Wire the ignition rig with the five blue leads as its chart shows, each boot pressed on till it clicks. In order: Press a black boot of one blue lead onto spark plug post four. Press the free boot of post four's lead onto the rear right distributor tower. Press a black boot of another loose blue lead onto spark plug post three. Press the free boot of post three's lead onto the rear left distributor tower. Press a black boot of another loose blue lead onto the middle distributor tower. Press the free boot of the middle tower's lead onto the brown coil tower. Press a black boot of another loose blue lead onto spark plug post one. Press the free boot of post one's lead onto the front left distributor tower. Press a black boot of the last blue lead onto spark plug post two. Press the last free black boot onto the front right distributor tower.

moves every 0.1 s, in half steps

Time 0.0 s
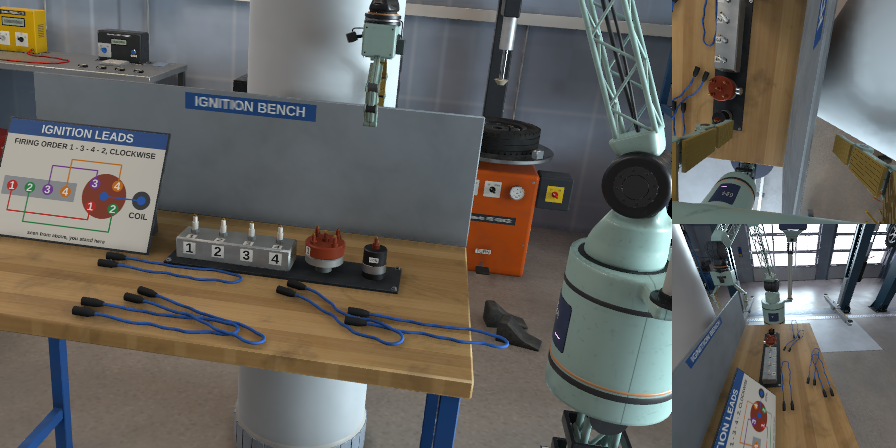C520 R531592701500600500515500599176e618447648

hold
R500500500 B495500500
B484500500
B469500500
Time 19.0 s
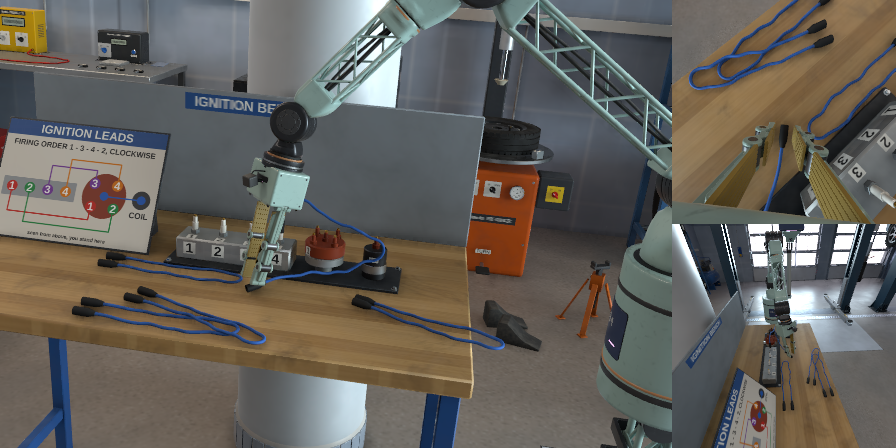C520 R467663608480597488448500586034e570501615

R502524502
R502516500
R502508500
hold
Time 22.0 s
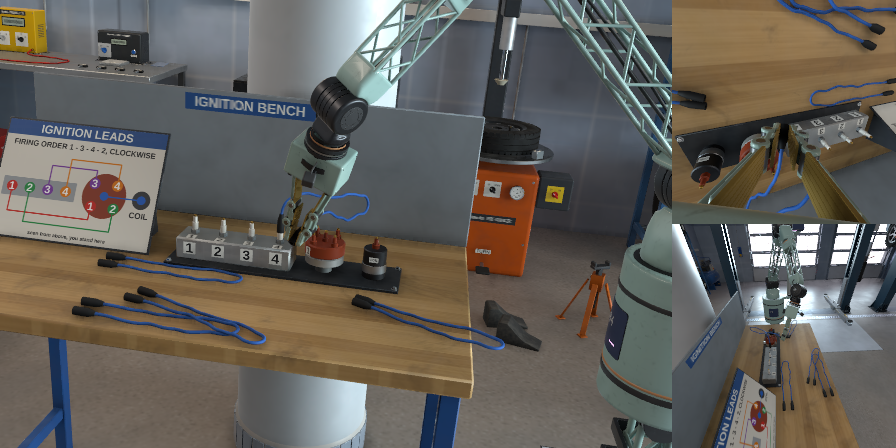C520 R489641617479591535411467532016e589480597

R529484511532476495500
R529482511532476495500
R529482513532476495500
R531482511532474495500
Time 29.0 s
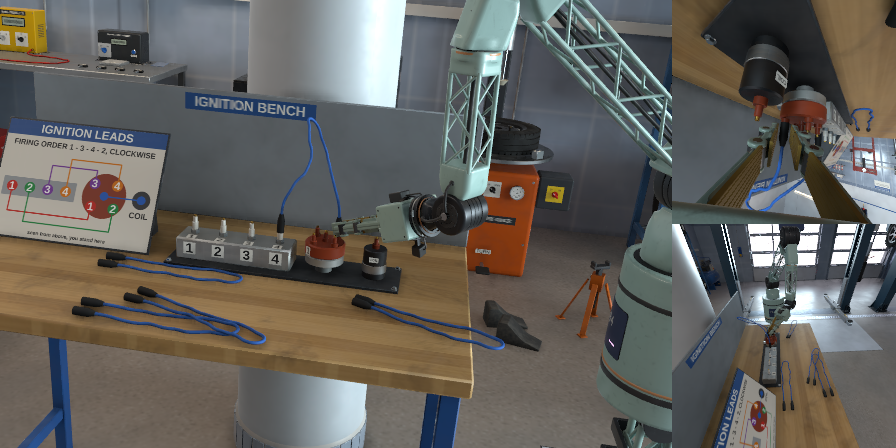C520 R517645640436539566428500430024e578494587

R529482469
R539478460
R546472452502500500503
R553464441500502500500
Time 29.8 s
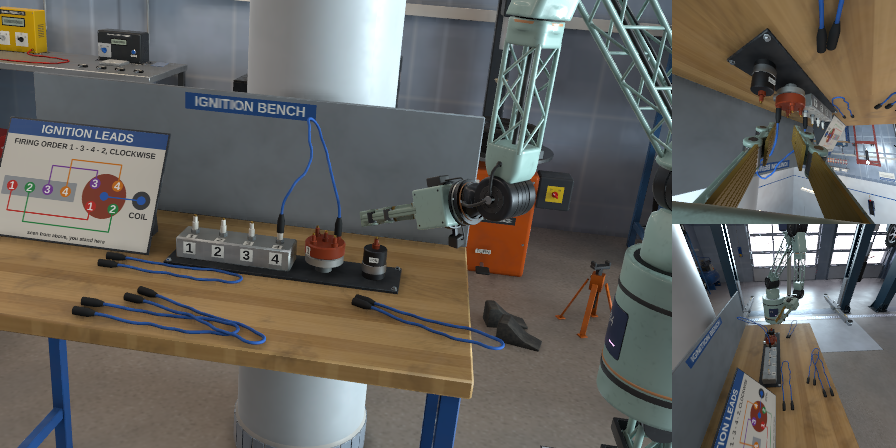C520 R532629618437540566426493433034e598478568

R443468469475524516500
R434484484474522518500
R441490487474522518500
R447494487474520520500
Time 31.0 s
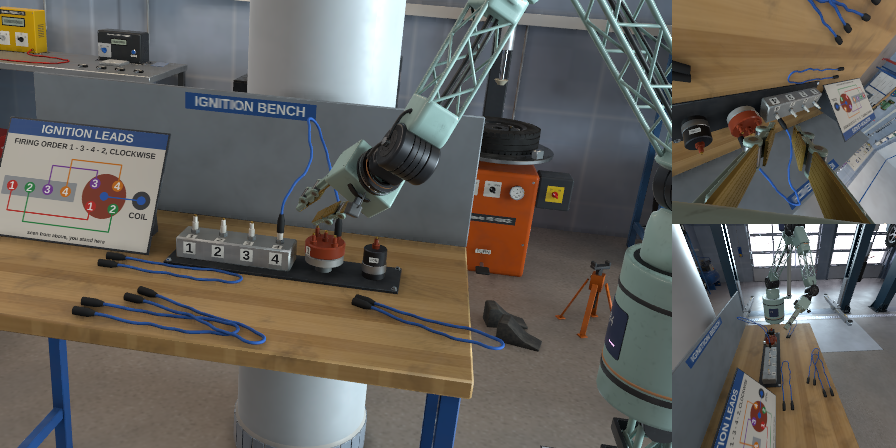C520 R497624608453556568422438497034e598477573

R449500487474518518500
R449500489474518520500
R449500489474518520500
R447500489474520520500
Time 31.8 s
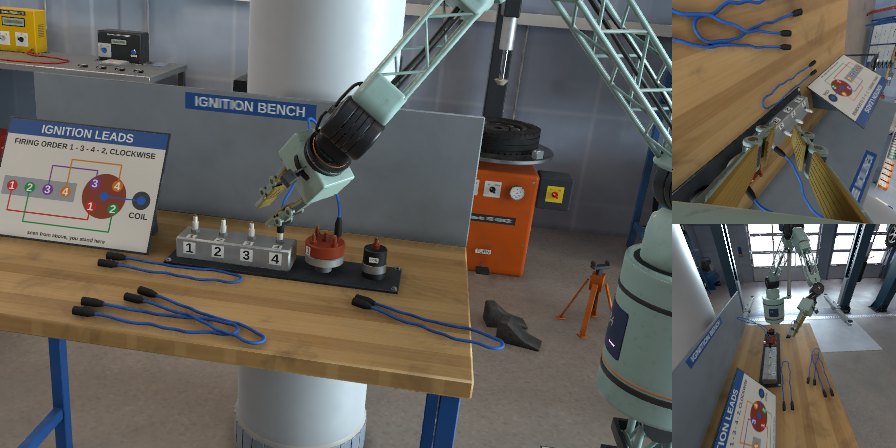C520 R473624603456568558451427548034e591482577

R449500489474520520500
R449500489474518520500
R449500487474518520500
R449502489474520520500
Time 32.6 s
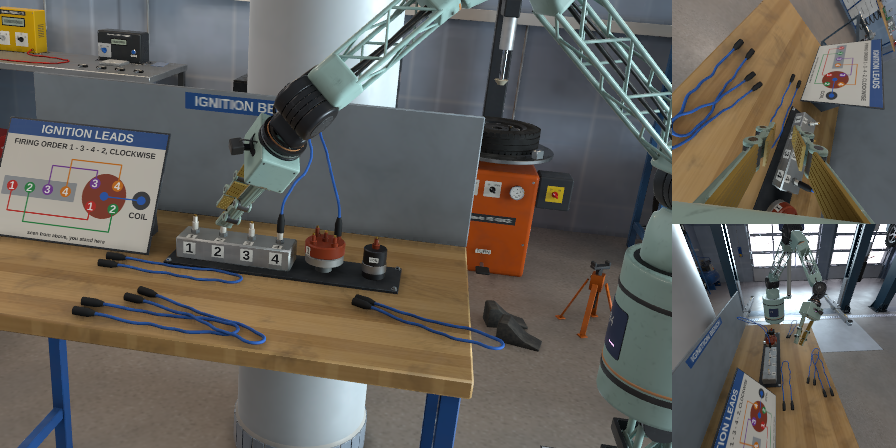C520 R452624598454575547489443581034e583489581

R449506489474520522500
R449510489474518520500
R449514491474518520500
R451520490474520522500
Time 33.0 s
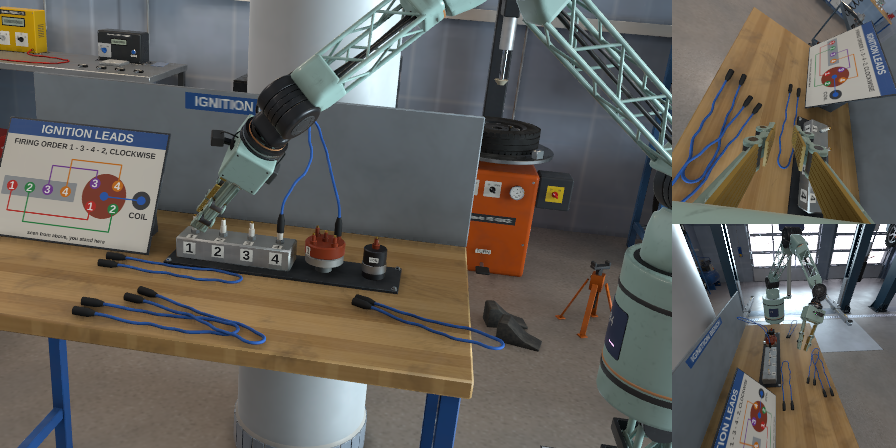C520 R440627596450577540513462591034e578494583

R453522490474520522500
R455530488474520520500
R453536488474520520500
R451550490476520522500
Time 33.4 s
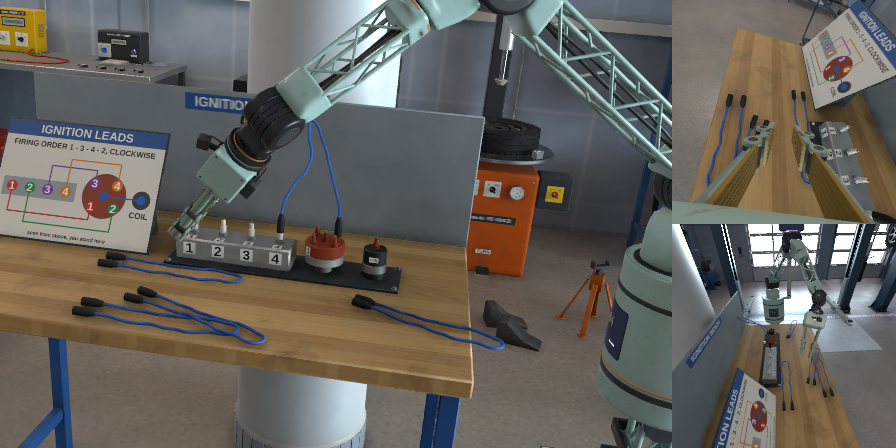C520 R431632593446577535531480593034e573501584

R449562491476518522500
R453572490480514518500
R461570492485510513500
R471562493491504509500
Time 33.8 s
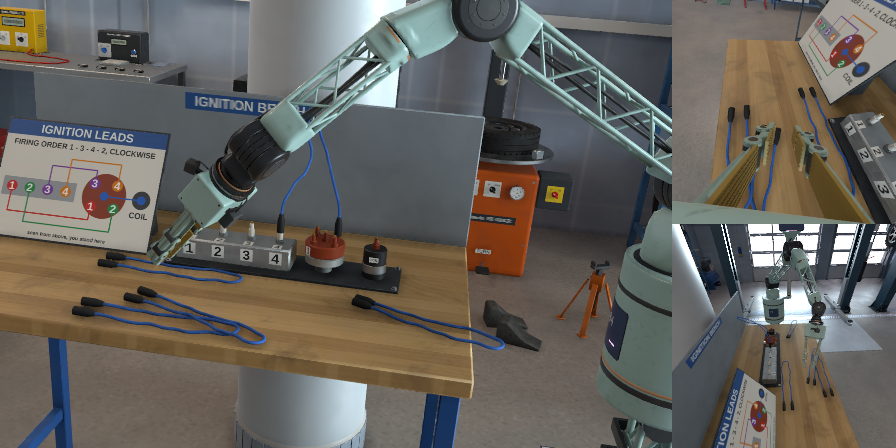C520 R421646591442575531544497590034e565513584

R477550494497500506500
R484534495
R489526495
R494512499
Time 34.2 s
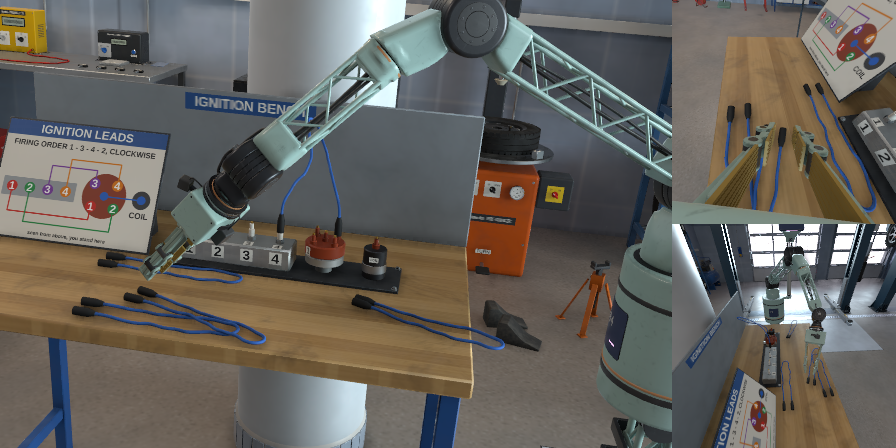C520 R417655590440574530544500590034e561520583

R498504500
hold
hold
hold
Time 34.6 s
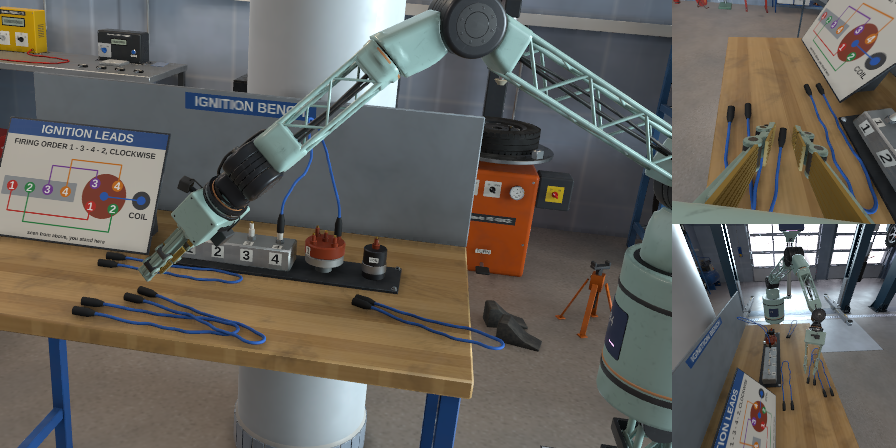C520 R417655590440574530544500590034e560521583

R494506505500502500497
R487516507
R481534512500502500500
R481544512500502500500
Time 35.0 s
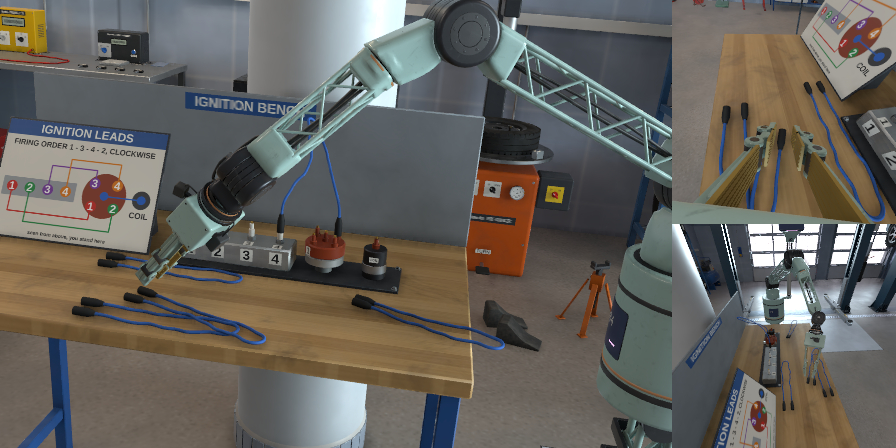C520 R414660592441574531546500589031e558525583

R485540507
R494534505
R498522502
R500516500500500502469
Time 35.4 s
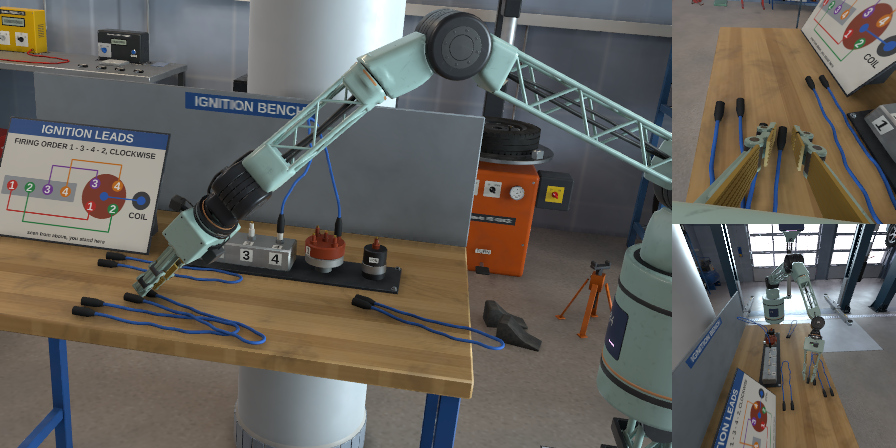C520 R413666593441574531546500589031e555531584

R500510498
R500502498
R498500498
hold
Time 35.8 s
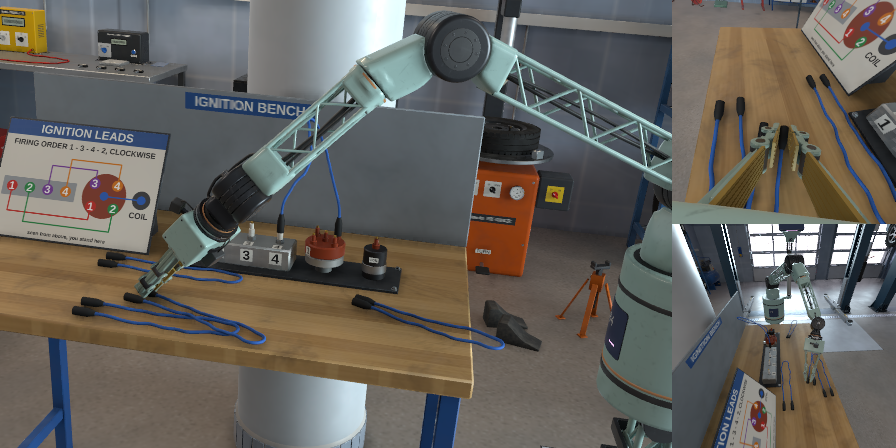C520 R413667593440574531546500589017e555532583

hold
hold
hold
hold
R500488500
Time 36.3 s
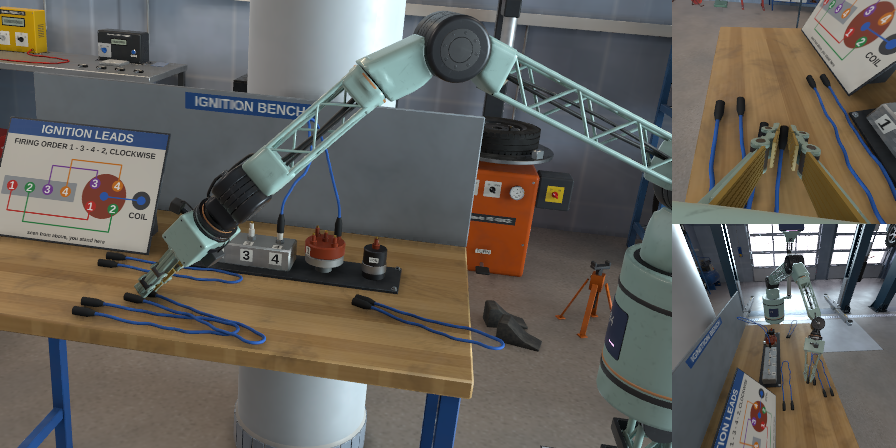C520 R413667593440574531546500589017e555532583

R502474502
R509456505500498498500
R513446511501496494500
R520442516505490486500
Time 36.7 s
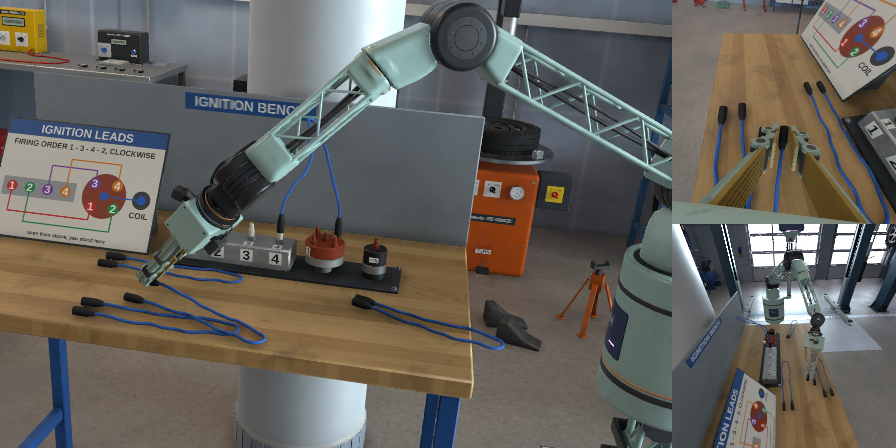C520 R414661593440574531545499589017e558525585

R526446522508484479500
R526458524512480475500
R526466522512478473500
R522474518511476471500
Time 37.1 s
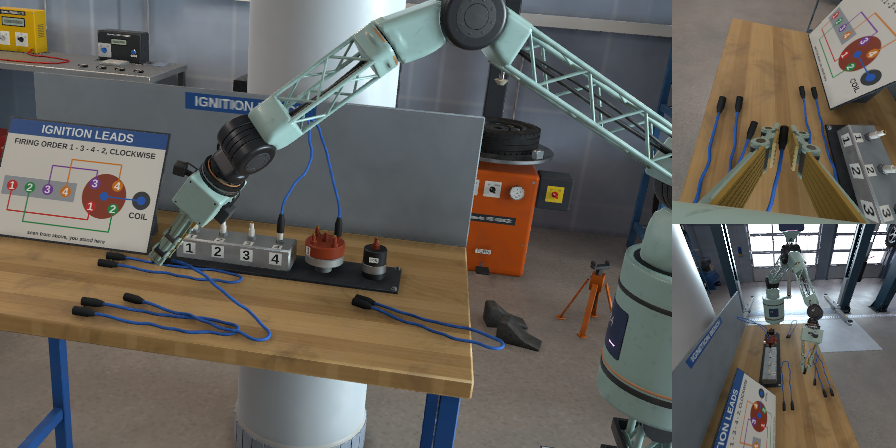C520 R419649598448580529530486594017e561517589

R522476516513476471500
R522478516513476471500
R522480518514476473500
R522480520514476473500
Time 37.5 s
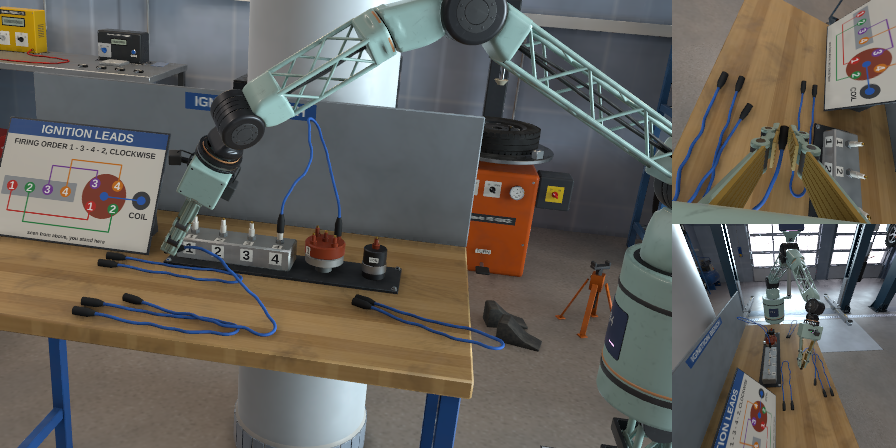C520 R424644602459587529508472596017e562515592

R522480520513476471500
R524480520513476471500
R524482520513476471500
R524482520514476473500
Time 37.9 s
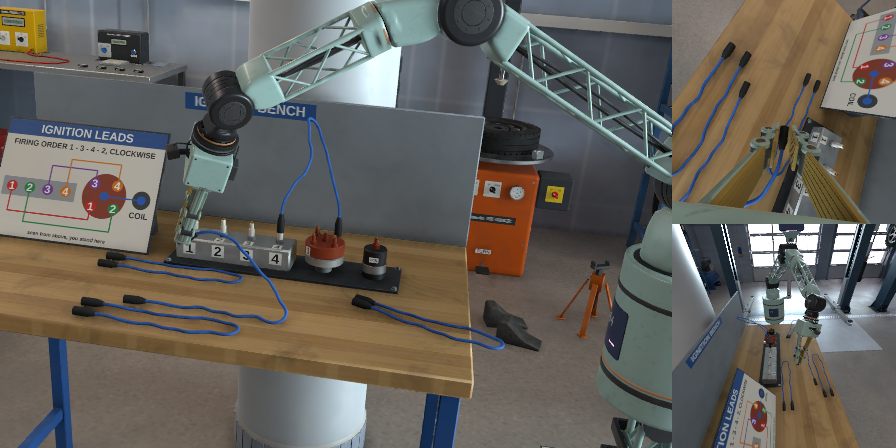C520 R429640606472591531484464592017e561517593

R524482518514476473500
R524482520516476472500
R524482520516476472500
R524482520515476470500
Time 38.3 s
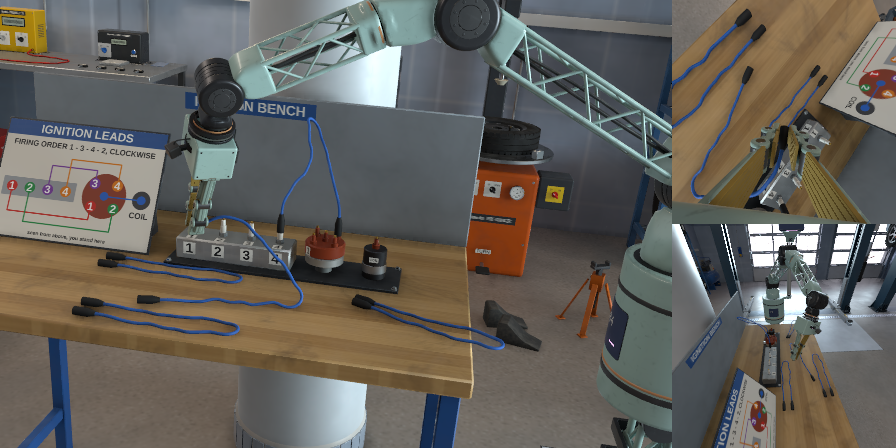C520 R434635611483592535460461583017e560519594

R524480520515476470500
R522482520516478472500
R524482520516478472500
R524482520516476472500
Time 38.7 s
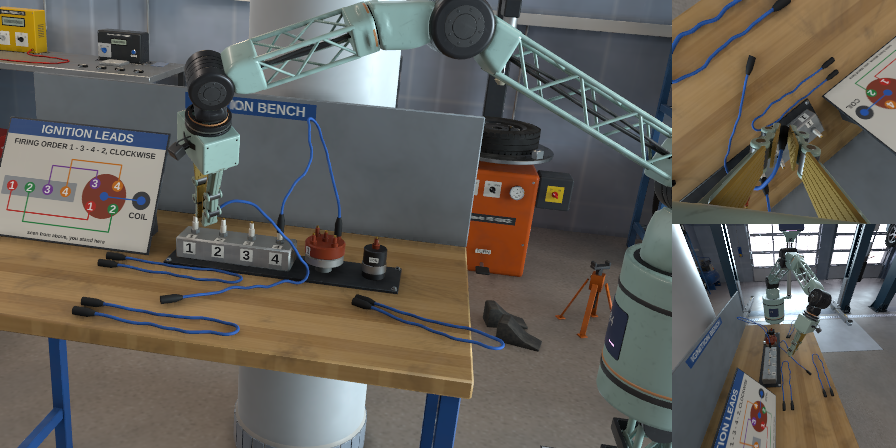C520 R439631615494591542439463570017e558523593

R524482520516476472500
R522482520516476472500
R524480520517476470500
R524480520517476470500
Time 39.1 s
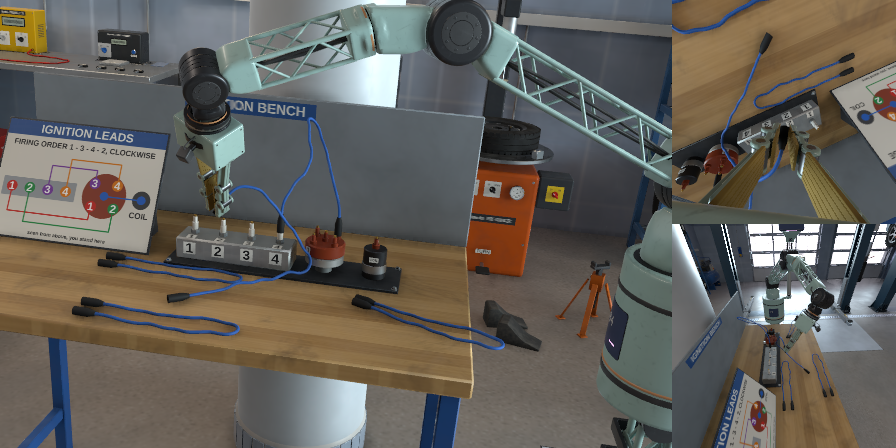C520 R444627619502586550421471553017e556526591

R524482520518476472500
R524486522516476472500
R524488524516476472500
R527490528516478472500
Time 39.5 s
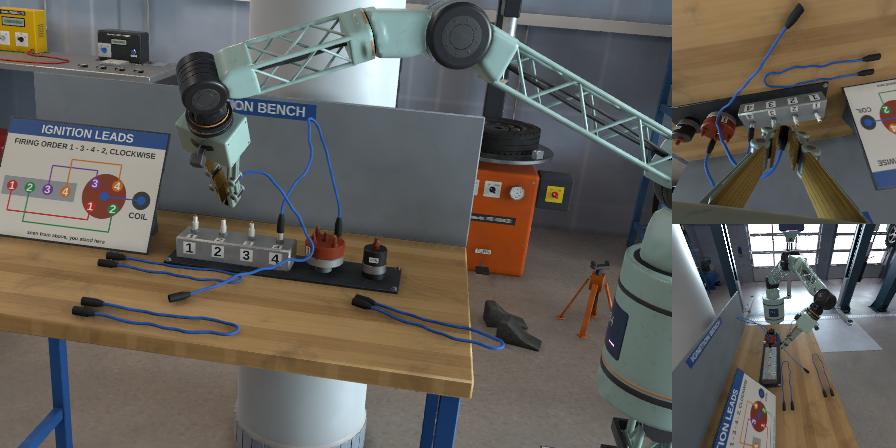C520 R449624623507581559409481537017e556527589

R527492532516478472500
R532498539516478474500
R537510549514478477500
R533522551510486483500
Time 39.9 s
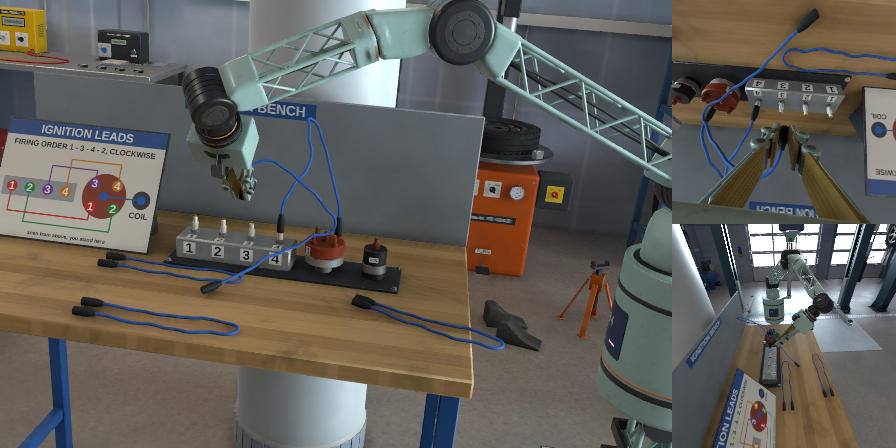C520 R456623632511571570402498517017e558524589

R522532546503494492500
R513536537
R509534527
R503526516500500500500
